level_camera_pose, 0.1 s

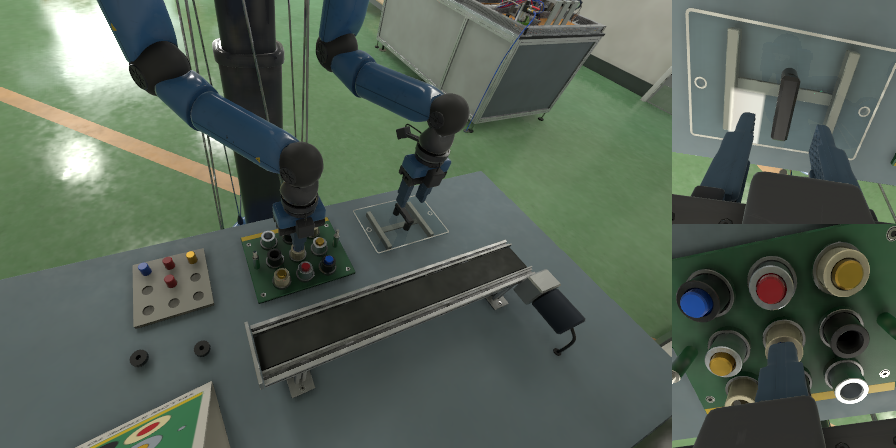R -21 554 403, 0 100 0, -92 0 -39, 0. L 244 503 524, 0 100 1, -92 1 -39, 46. Base. Camera 614, 9 76 64, 99 -12 0
R495639351500600500408500461000 L561626381500600501408501461046 B500500500

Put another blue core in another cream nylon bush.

R495639351500600500408500461032
